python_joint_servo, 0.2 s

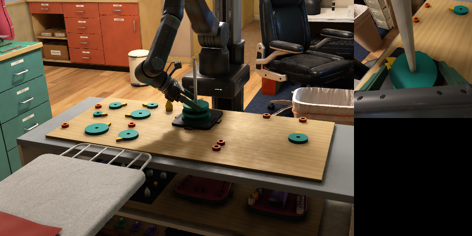R joints 3 56 76 41 84 38, 504 74 90, -39 68 -62, 87 50 0, 110. Torso joints 498. Base. Camera 1922 642 662, -84 -38 -38, -40 92 -5
arm.servo_j([0.054, 0.978, 1.329, 0.722, 1.472, 0.671])
arm.gripper.move(0.110)
torso.move(0.498)
base.move(0.000, 0.000, 0.000)

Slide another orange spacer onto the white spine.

arm.servo_j([0.061, 0.974, 1.320, 0.717, 1.485, 0.676])
